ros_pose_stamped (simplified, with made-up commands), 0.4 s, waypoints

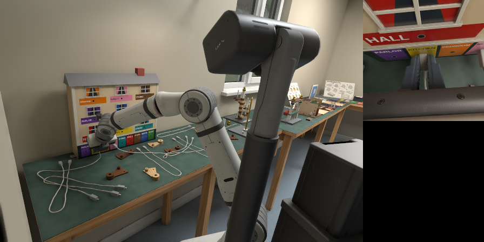R 554 476 799, 60 27 -76, 41 -91 0, 11. Base. Camera -331 391 1246, 89 -32 -32, -31 -95 9
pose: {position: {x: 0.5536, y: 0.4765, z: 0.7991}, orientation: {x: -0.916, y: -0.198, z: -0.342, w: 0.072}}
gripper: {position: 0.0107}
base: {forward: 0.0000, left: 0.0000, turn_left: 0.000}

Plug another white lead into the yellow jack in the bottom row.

pose: {position: {x: 0.5535, y: 0.4774, z: 0.7998}, orientation: {x: -0.914, y: -0.196, z: -0.348, w: 0.076}}
gripper: {position: 0.0237}
base: {forward: 0.0001, left: 0.0000, turn_left: 0.000}
